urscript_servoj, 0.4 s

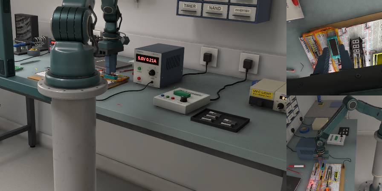R joints -29 55 84 0 41 -64, 475 265 53, 0 0 -100, -100 -5 0, 22. Camera -664 -669 426, 79 53 -31, 57 -82 4
servoj([-0.5114, 0.9546, 1.4679, 0.0053, 0.7197, -1.1118])
rq_move(203)

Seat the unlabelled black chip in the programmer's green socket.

servoj([-0.5103, 0.9724, 1.4653, 0.0057, 0.7031, -1.1132])
